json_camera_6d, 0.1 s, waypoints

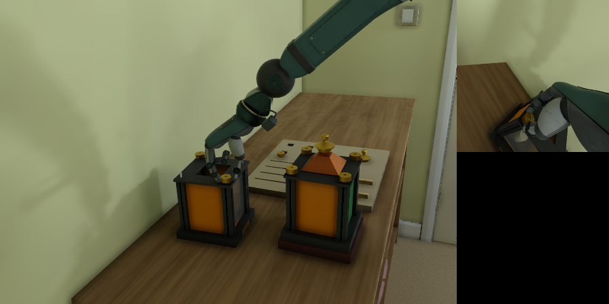R -6 51 918, 8 91 40, -98 1 17, 7, tips 10 31 125, 20 62 126, 6 45 70. Base. Camera 1353, -6 -92 -38
{"arm": {"position": [-0.006, 0.051, 0.918], "rotation": [-0.156, 0.409, -0.899, -0.985, 0.005, 0.173], "gripper": 0.007, "thumb": [0.010, 0.031, 0.125], "index": [0.020, 0.062, 0.126], "middle": [0.006, 0.045, 0.070]}, "base": [0.000, 0.000, 0.000]}

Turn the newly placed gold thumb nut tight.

{"arm": {"position": [-0.005, 0.051, 0.918], "rotation": [-0.167, 0.402, -0.900, -0.983, -0.001, 0.181], "gripper": 0.001, "thumb": [0.018, 0.039, 0.122], "index": [0.017, 0.055, 0.123], "middle": [0.006, 0.044, 0.069]}, "base": [0.000, 0.000, 0.000]}
